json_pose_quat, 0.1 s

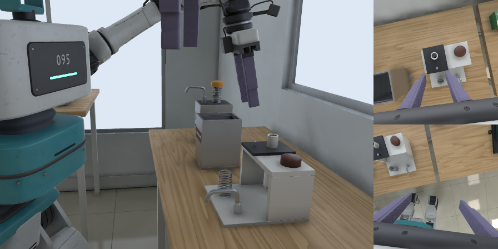R 422 -126 1156, 0 0 -100, 0 -100 0, 128. L 523 199 1016, 20 8 -98, 31 -95 -1, 52. Base. Camera 528 -621 1159, -19 95 -25, 98 20 2
{"right": {"position": [0.422, -0.126, 1.156], "rotation": [0.000, 1.000, 0.000, 0.001], "gripper": 0.128}, "left": {"position": [0.523, 0.199, 1.016], "rotation": [0.022, -0.982, -0.153, -0.106], "gripper": 0.052}, "base": [0.000, 0.000, 0.000]}

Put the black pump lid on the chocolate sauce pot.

{"right": {"rotation": [0.000, 1.000, 0.000, 0.000]}, "left": {"position": [0.564, 0.212, 0.988], "rotation": [0.024, -0.977, -0.170, -0.124]}}
